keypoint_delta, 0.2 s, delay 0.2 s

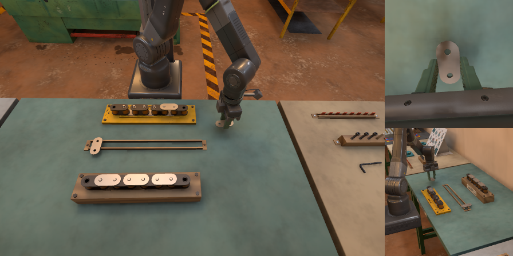R 155 578 465, 0 100 0, 17 0 -98, 32. Base. Camera 626, 4 80 60, 100 -5 0

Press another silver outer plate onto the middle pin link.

R409461518508500469494500533 B500500500
